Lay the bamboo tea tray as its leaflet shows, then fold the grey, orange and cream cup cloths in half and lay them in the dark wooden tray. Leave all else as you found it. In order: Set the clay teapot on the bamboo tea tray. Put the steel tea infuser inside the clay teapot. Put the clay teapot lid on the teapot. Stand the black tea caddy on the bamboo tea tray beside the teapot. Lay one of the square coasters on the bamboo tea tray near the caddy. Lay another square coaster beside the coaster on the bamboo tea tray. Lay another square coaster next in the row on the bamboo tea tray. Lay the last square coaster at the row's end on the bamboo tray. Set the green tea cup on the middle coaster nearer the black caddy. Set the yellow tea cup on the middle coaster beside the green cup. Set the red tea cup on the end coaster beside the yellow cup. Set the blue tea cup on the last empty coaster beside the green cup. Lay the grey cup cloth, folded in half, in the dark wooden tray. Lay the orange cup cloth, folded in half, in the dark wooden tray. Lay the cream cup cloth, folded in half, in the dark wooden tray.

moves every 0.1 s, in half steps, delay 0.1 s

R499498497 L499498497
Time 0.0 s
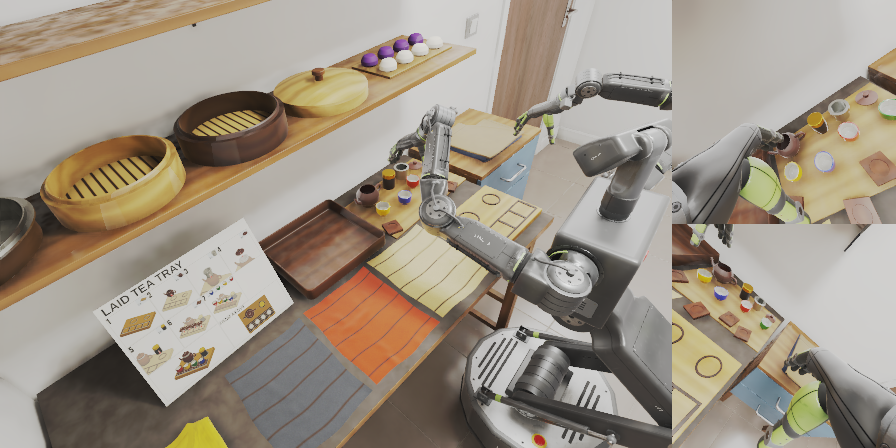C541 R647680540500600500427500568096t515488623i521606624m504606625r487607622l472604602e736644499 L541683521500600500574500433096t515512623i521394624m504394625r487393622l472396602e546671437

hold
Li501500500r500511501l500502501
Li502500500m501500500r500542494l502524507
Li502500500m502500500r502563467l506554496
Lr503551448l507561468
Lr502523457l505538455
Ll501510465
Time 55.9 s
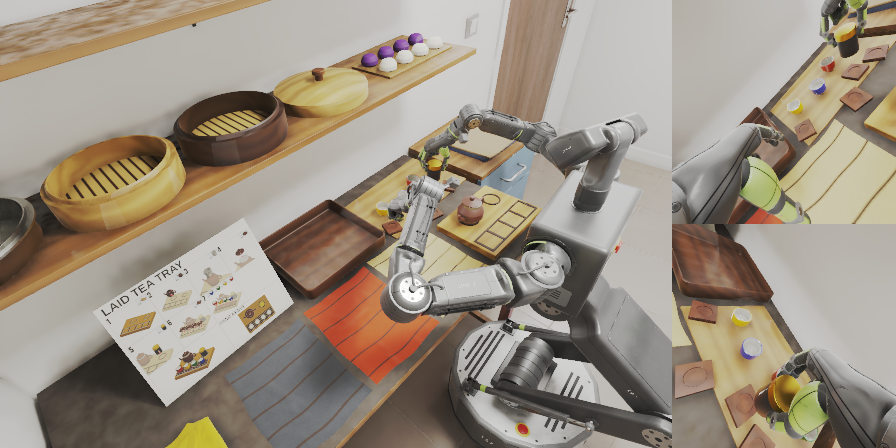C541 R569707546500600501403500524043t515516625i524574625m506575625r490542556l478541551e661690552 L530701466500600501547501412096t515512623i524394624m507394626r490460566l478461559e517669372

R580500469498484499500
R580500469498482499500
R581500467498484499500
R581502467498484499500
R578504464498484499500
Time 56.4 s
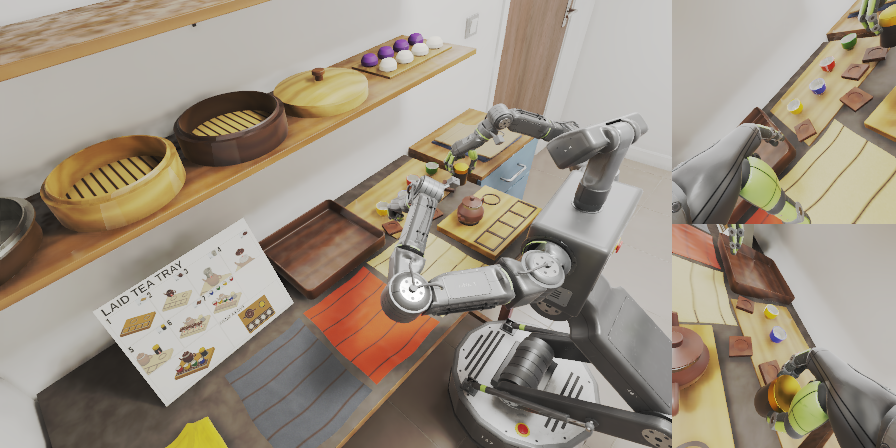C541 R590708538500600500400500509043t515516625i524574625m506575625r490542556l478541551e683691550 L530701466500600500547500412096t515512623i524394624m507394626r490460566l478461559e517669372

R573508461498484499500
R565514459500484500500
R555516460500488500500
R543514465498490499500
R529512473498492499500
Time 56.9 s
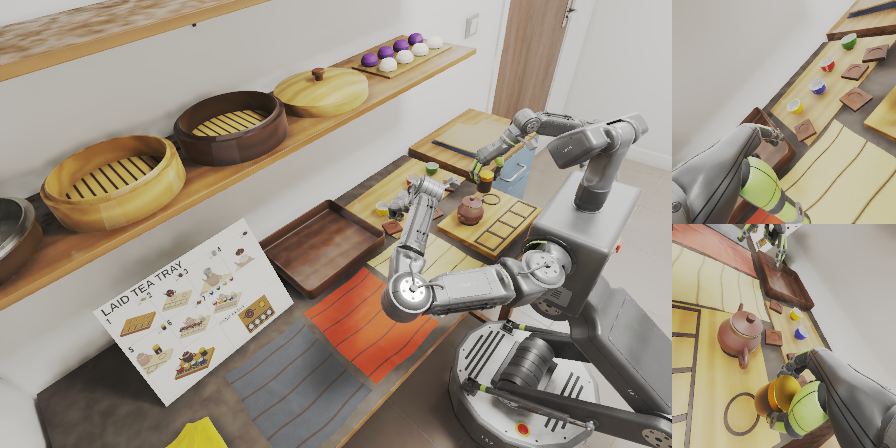C541 R609711527500600501400500495043t515516625i524574625m506575625r490542556l478541551e704688543 L530701466500600500547500412096t515512623i524394624m507394626r490460566l478461559e517669372

R520508481498494499500
R510504490
hold
hold
hold
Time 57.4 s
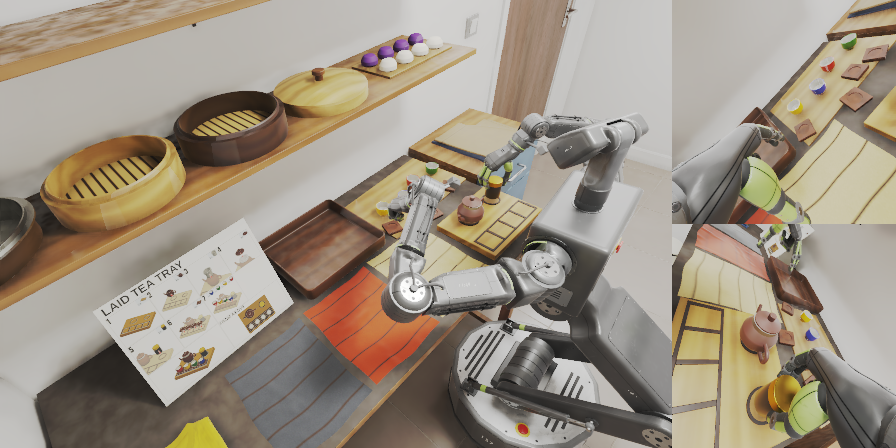C541 R614714523500600500400500491043t515516625i524574625m506575625r490542556l478541551e710686540 L530701466500600500547501412096t515512623i524394624m507394626r490460566l478461559e517669372

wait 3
R498498499
hold
hold
R500498500
hold
R500500500
R502504501
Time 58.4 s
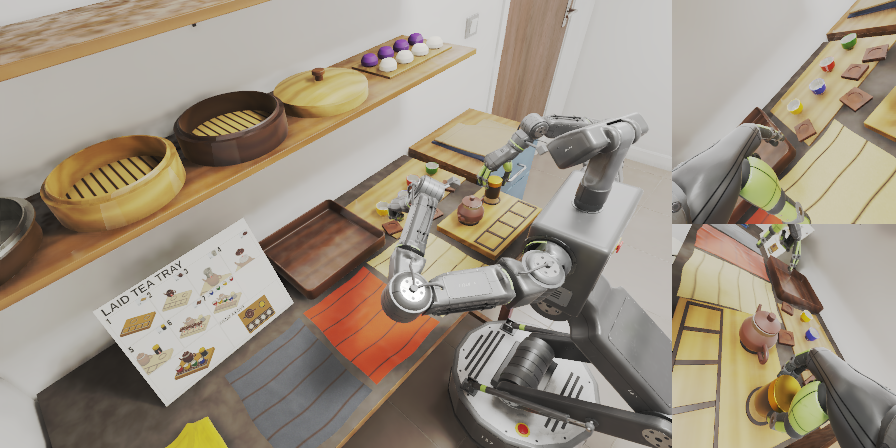C541 R614714523500600499400500491043t515516625i524574625m506575625r490542556l478541551e709686540 L530701466500600500547501412096t515512623i524394624m507394626r490460566l478461559e517669372

R502508501
R503508499
R501506498
R500506500
R500506500
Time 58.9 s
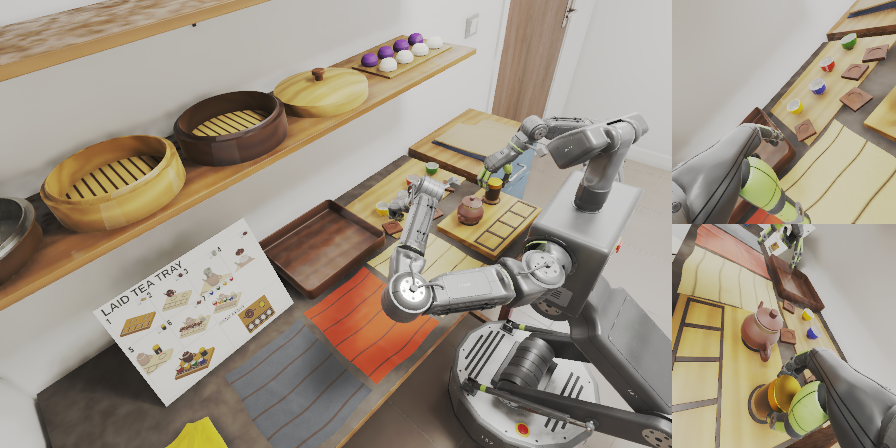C541 R614716523500600499400500491043t515516625i524574625m506575625r490542556l478541551e710686539 L530701466500600500547501412096t515512623i524394624m507394626r490460566l478461559e517669372

R500506500
R500506500
R500506500
R501506498
R501506498
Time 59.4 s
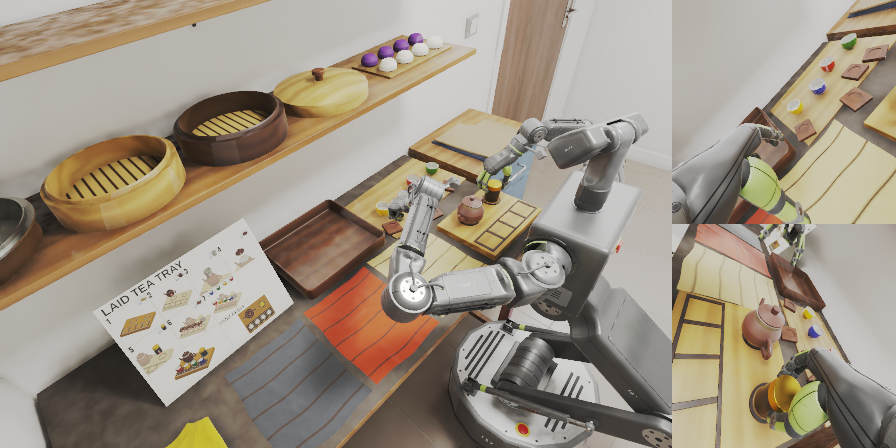C541 R614718523500600499400500491043t515516625i524574625m506575625r490542556l478541551e711686539 L530701466500600500547501412096t515512623i524394624m507394626r490460566l478461559e517669372

R500506500
R498506499
R500498500
hold
hold
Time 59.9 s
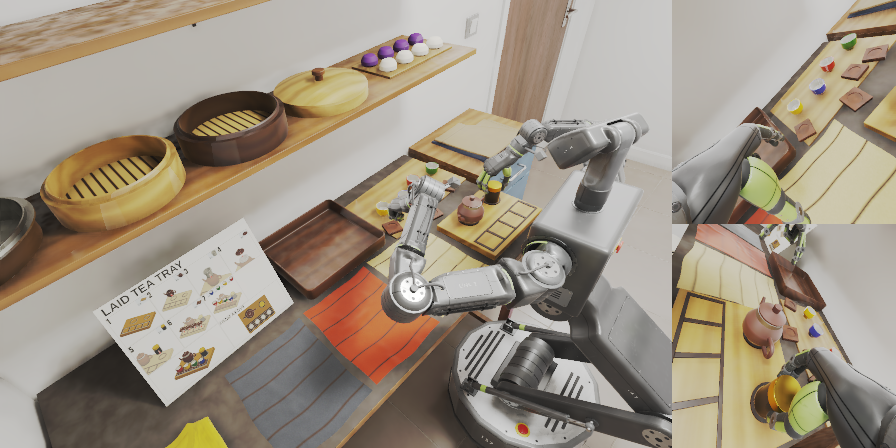C541 R614719523500600500400500491043t515516625i524574625m506575625r490542556l478541551e711686538 L530701466500600501547501412096t515512623i524394624m507394626r490460566l478461559e517669372

hold
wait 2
R499498497502500501500t500517497m500492499r500501500l500501500
Rt500508499i499496499m500496499
Rt500499500i500501500m500501500r500499500l500499500
Rt500497500i500503500m500502500r500499500l500499500
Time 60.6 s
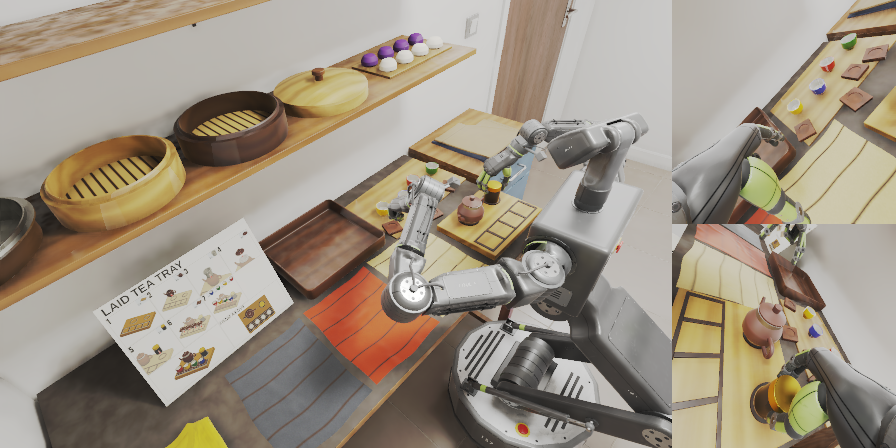C541 R614719523500600500400500491044t515516625i524574625m506575625r490543556l478542551e711686538 L530701466500600500547501412096t515512623i524394624m507394626r490460566l478461559e517669372

Rt500496500i500505500m500504500
R500500500t500490500i500512500m500511500r500499502l501499502
Rt500493500i500510500m500509500r500499506l501499505
R500496500i500506500r500499505
R501486498
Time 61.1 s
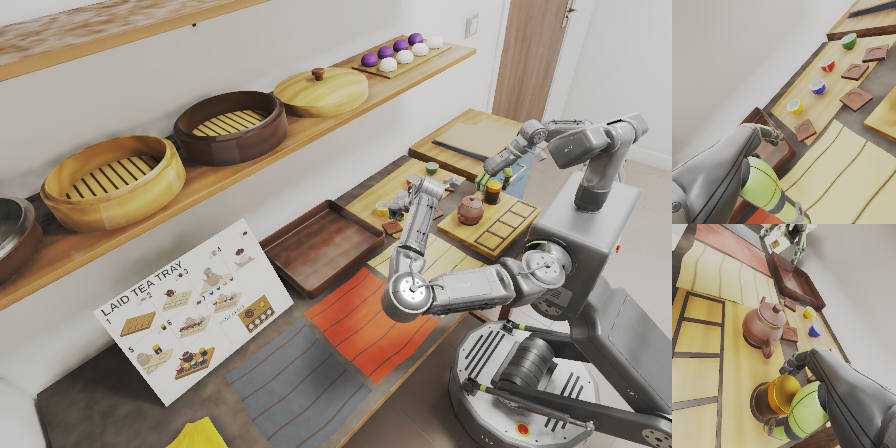C541 R614719523500600500400500491064t515507625i524586625m507586625r490540560l478540554e711686538 L530701466500600500547501412096t515512623i524394624m507394626r490460566l478461559e517669372

R501474498r500500502l500500502
R500462500t500501500r500500502
R497452501t500497500i500504500m500504500r500500502l500500502
R489450507500504500500r500500502
R479456516500510500500r500500502l501500502
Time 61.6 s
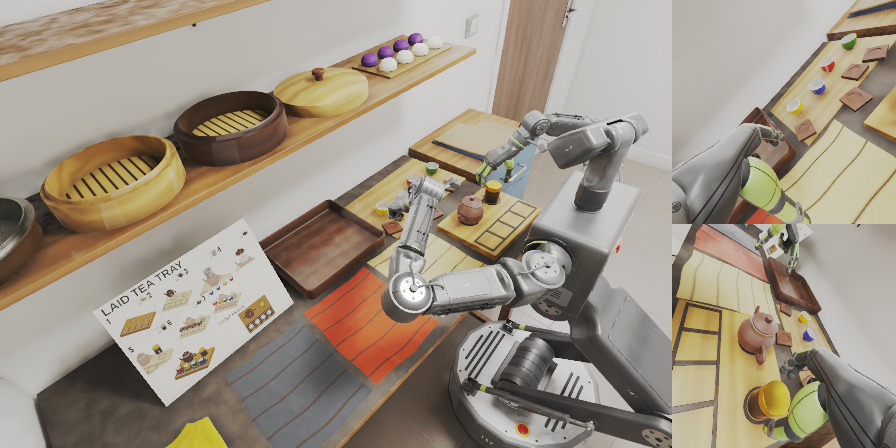C541 R614710524500600500400500491068t515505625i524589626m507588625r490540563l478539558e709686540 L530701466500600500547501412096t515512623i524394624m507394626r490460566l478461559e517669372

R468476528500520500500r500500502
R460494537500526500500
R457502540501528498500r500500501
R455504539501528498500
R455508539502528501500
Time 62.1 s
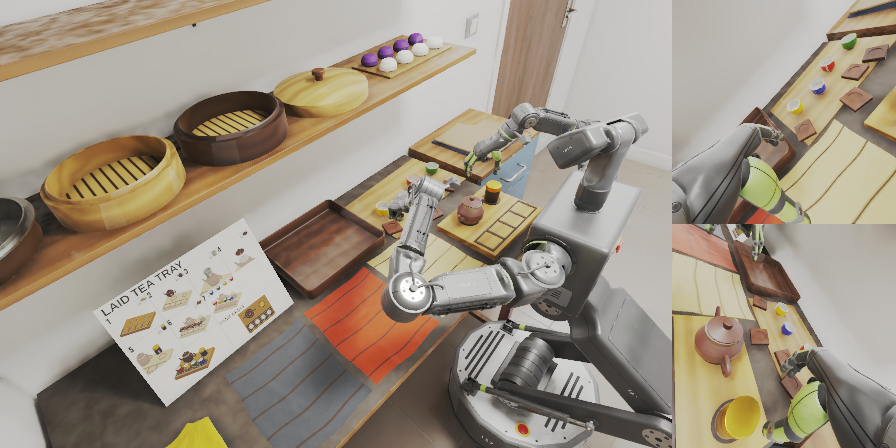C541 R604706533500600500401500512072t515503625i524590625m507590625r490540566l479539559e697689546 L530701466500600500547501412096t515512623i524394624m507394626r490460566l478461559e517669372

R457510540502528501500
R457514540500528500500
R458520538502524501500
R456532537502520501500
R459540536502516501500e470514504
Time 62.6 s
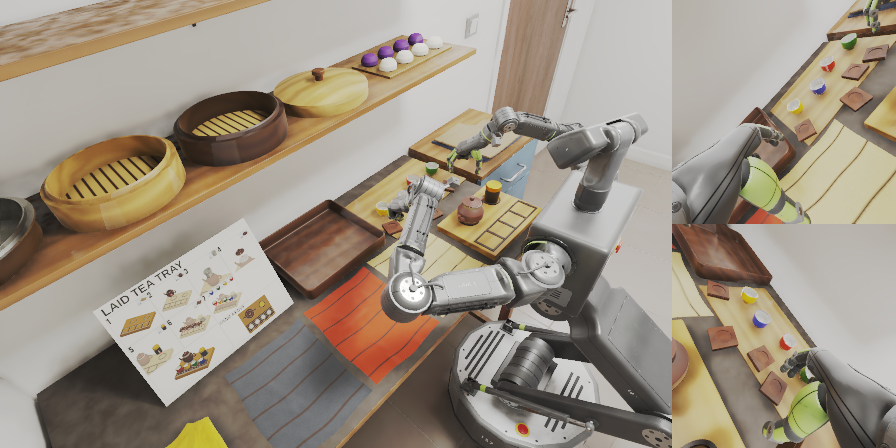C541 R592711544500600500407500537072t515503625i524590625m507590625r490540566l479539559e685692550 L530701466500600500547501412096t515512623i524394624m507394626r490460566l478461559e517669372

R464540530500512500500e476512502
R472534525502508501500
R481526517502506501500
R489516512502506501500
R495508504
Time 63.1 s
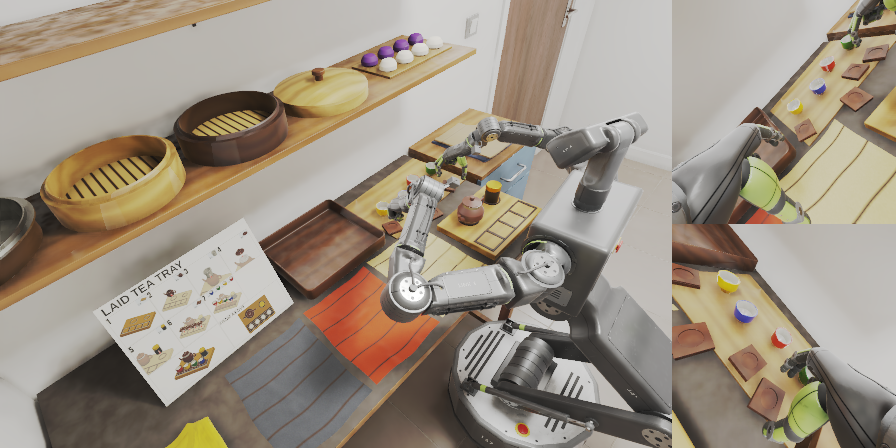C541 R584721551500600500411500545072t515503625i524590625m507590625r490540566l479539559e678696550 L530701466500600500547500412096t515512623i524394624m507394626r490460566l478461559e517669372

hold
R501498498
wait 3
R502496497
hold
hold
